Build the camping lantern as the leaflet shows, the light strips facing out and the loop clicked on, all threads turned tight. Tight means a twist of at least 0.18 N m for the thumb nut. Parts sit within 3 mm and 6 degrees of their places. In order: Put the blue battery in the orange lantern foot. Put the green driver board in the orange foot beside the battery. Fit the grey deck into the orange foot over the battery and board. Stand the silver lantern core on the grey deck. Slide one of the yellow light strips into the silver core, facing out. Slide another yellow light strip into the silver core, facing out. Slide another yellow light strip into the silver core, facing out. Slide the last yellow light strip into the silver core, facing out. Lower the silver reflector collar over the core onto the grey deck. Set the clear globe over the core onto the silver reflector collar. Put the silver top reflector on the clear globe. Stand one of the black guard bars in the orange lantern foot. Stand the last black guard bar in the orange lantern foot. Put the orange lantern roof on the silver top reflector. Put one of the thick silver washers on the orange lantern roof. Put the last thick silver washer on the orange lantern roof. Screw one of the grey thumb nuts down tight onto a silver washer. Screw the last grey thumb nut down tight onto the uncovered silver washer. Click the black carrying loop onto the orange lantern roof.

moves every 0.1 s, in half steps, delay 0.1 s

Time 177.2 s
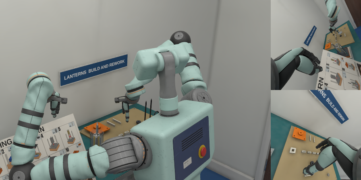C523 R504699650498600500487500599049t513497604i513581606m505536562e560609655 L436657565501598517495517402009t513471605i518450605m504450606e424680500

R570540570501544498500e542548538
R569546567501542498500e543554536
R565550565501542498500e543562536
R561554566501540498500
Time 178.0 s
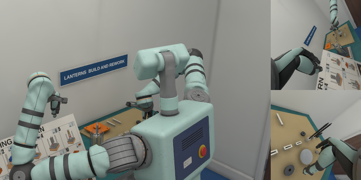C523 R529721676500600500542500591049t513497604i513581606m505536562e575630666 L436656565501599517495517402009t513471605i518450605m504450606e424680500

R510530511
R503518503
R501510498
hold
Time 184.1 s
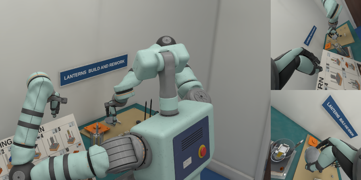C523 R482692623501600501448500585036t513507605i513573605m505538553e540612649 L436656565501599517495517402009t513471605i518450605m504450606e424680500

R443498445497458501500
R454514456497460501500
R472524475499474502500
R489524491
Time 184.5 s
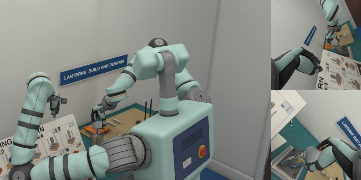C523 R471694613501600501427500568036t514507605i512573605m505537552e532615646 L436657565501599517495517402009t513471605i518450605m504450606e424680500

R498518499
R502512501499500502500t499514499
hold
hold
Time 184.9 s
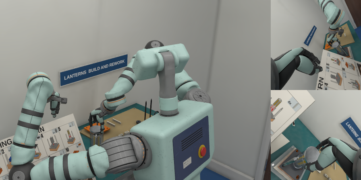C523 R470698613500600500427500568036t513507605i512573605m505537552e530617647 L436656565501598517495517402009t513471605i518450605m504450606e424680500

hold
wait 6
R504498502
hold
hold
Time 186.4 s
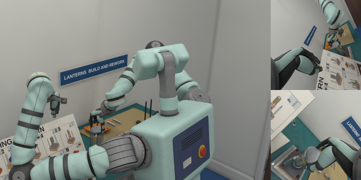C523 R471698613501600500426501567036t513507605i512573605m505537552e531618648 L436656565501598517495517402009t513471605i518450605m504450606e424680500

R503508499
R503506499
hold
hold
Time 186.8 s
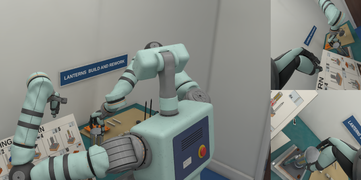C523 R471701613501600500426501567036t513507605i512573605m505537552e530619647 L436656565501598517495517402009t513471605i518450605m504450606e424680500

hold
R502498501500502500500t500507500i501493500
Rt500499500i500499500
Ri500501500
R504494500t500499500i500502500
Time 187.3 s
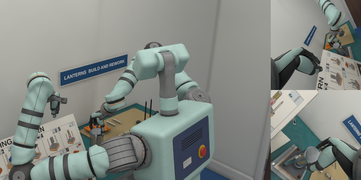C523 R471701613501600500427501568038t513506605i512574605m505537552e529619647 L436656565501598517495517402009t513471605i518450605m504450606e424680500

R504482500500498500500t500498500i500502500
R505468504t500497500i500502500
R514462519t500495500i500504500m500499504
R525466537500502500500m500499505
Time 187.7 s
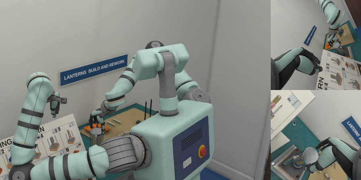C523 R471696614501600500426501567042t513503605i512577605m505537552e534616649 L436656565501598517495517402009t513471605i518450605m504450606e424680500

R531472548500508500500t500497500m500500505
R537478555500516500500m500500505
R543480567500520500500t500499500m500500505
R549482578502522501500
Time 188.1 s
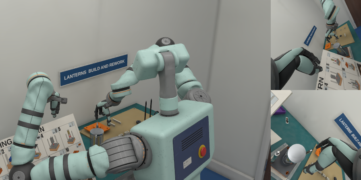C523 R478691626500600499432501573046t513499605i512580605m505537559e547614654 L436656565501598517495517402009t513471605i518450605m504450606e424680500

R555484585502526501500
R557486586500526500500m500500501
R557488586501526498500
R557490586503526499500
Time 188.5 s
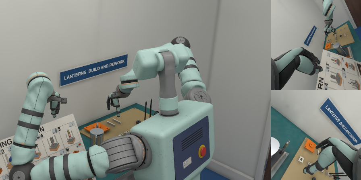C523 R490688644500600499447501585047t513499605i512580605m505536562e565616659 L436656565501598517495517402009t513471605i518450605m504450606e424680500

R557492586502526501500e569512506
R557494584500526500500
R557496584501526498500
R559496585503526499500
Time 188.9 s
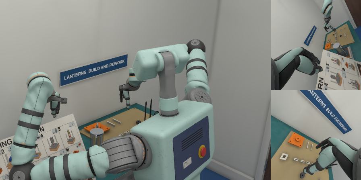C523 R502687663499600499464501593047t513499605i512580605m505536562e582619661 L436656565501598517495517402009t513471605i518450605m504450606e424680500

R559498585503524499500
R559502585503524499500
R557504584503526499500
R556506581503526499500
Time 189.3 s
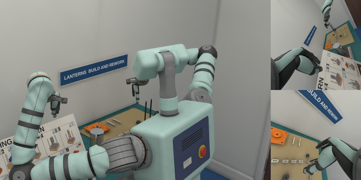C523 R515688682500600499482501598047t513499605i512580605m505536562e594625661 L436656565501598517495517402009t513471605i518450605m504450606e424680500

R553510573503520499500
R547514562502514501500
R529518539
R515520515
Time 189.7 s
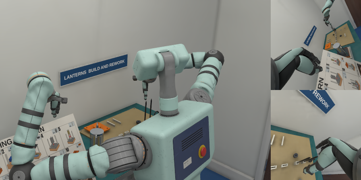C523 R526691697499600499496500600047t513499605i512580605m505536562e600630660 L436656565501599517495517402009t513471605i518450605m504450606e424680500

R506516502501500498500
R501510498
hold
hold
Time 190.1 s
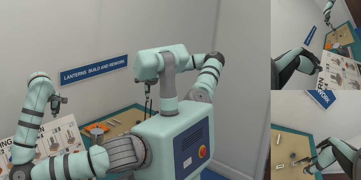C523 R527695699500600500496500600047t513499605i512580605m505536562e599630660 L436656565501599517495517402009t513471605i518450605m504450606e424680500

R501496498
hold
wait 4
R500496496
hold
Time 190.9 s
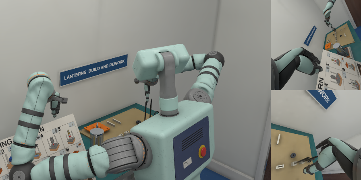C523 R527695698500600500496500600047t513499605i512580605m505536562e599630660 L436656565501599517495517402009t513471605i518450605m504450606e424680500

hold
hold
R502514496t500505500i500494500
R500532496t500511500i500488500
R499534497t500511500i500488500
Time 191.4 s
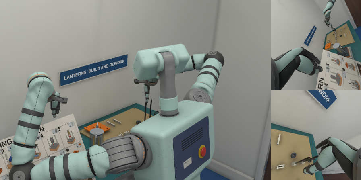C523 R526698698500600500496500600043t513501605i512577605m505536562e598630661 L436656565501599517495517402009t513471605i518450605m504450606e424680500

R501528498t500510500i500488500
R502518496t500509500i500488500
R502510496t500508500i500488500
Rt500509500i500495500
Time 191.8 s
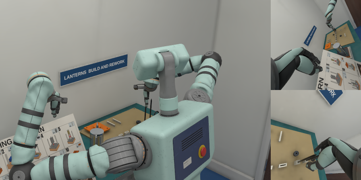C523 R526703698500600500496500600025t512512605i512563605m505536562e596631662 L436656565501599517495517402009t513471605i518450605m504450606e424680500

Ri500497500
R501498498t501503499i501494499
Rt500501500i500497500
Rt500501500i500499500
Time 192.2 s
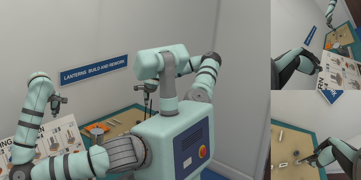C523 R526704698500600500496500600012t513521604i513554605m505536562e596631662 L436656565501599517495517402009t513471605i518450605m504450606e424680500

Rt500507499i500496499m500500499
Rt500502500i500501500m500500501
Rt500502500i500498500m499500500
R503496499i500502501m500500501
R503496499500502500500
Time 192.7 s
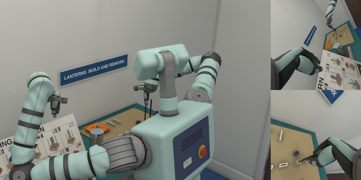C523 R526704698500600500496500600009t513524604i513553605m505536562e596631662 L436656565501599517495517402009t513471605i518450605m504450606e424680500

R502496501
R502496501
hold
R502496496502500501500
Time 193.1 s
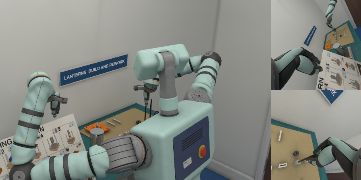C523 R526704698500600500497500600009t513524604i513554606m506536563e596631662 L436656565501599517495517402009t513471605i518450605m504450606e424680500

hold
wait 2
Rt500505500i500494500
hold
Rt500505500i501493500
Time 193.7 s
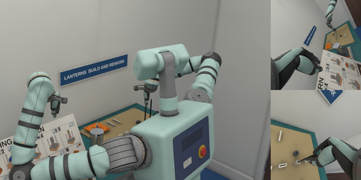C523 R526704698500600500497500600006t513526604i513552606m506536563e596631662 L436656565501599517495517402009t513471605i518450605m504450606e424680500

Rt500505500i501493500
Rt500504500i501493499
Ri501496499
Rt500504498i501495498m500500499
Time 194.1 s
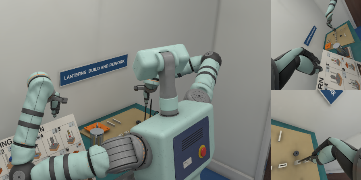C523 R526704698500600500497500600000t513529605i514546606m506536563e596631662 L436656565501599517495517402009t513471605i518450605m504450606e424680500

Rm500500498
Rt500506498i500494498m500500497
Rm500500497
Rt501505499m500500497
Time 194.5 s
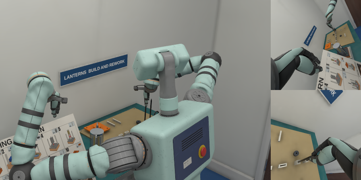C523 R526704698500600500497500600000t513530604i514545606m506536560e596631662 L436656565501599517495517402009t513471605i518450605m504450606e424680500

hold
hold
R503480499
R503464499
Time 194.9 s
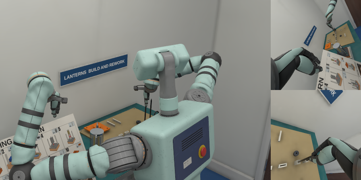C523 R527704698500600500497500600000t513529605i514545606m506536558e597631662 L436656565501599517495517402009t513471605i518450605m504450606e424680500

R501458498
R498454495500498500500
R488452486500490500500
R474452474500480500500
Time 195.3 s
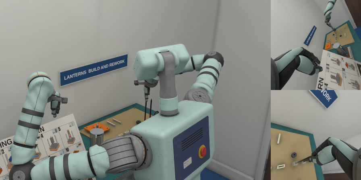C523 R526695698500600500495500600000t513530605i514545606m506536558e599630660 L436656565501599517495517402009t513471605i518450605m504450606e424680500

R453454458502472501500
R433456443502468501500
R426460435501468498500e452468505
R427466431500468500500e446466503
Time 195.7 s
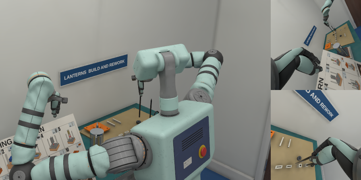C523 R514685688499600501474499596000t513530605i514545606m506536558e593626661 L437656565501599517495517402009t513471605i518450605m504450606e424680500

R428468430501470503500
R429472428502470501500
R430474426500470500500
R432476425499472502500
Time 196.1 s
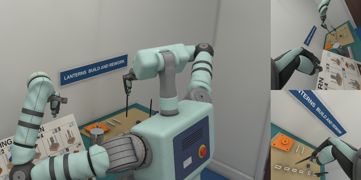C523 R500680675499600502455498589000t513530605i514545606m506536558e584621661 L436656565501599517495517402009t513471605i518450605m504450606e424680500

R433478423501472503500
R434480421501472503500
R437484418499474502500
R441488415499474502500e434480482
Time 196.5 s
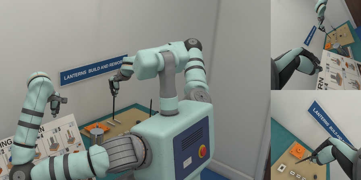C523 R482675655498600503435497576000t513530605i514545606m506536558e567615659 L436656565501599517495517402009t513471605i518450605m504450606e424680500

R443492414499472502500
R445498415499472502500
R449506417499476502500
R454514419499476502500
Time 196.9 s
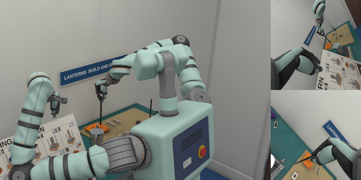C523 R469675636497600503421496561000t513530605i514545606m506536558e552612654 L436656565501599517495517402009t513471605i518450605m504450606e424680500

R458526421501476503500
R462538422501480503500
R470550433499488502500
R478554449
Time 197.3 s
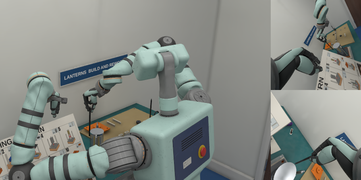C523 R460682619497600503412496548000t513530605i514545606m506536558e537615649 L436656565501599517495517402009t513471605i518450605m504450606e424680500

R489546469
R498534484
R503520493
R503510499
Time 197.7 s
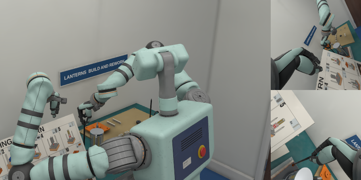C523 R457692613496600503412495547000t513530605i514545606m506536558e530619647 L436657565501599517495517402009t513471605i518450605m504450606e424680500

hold
hold
hold
hold
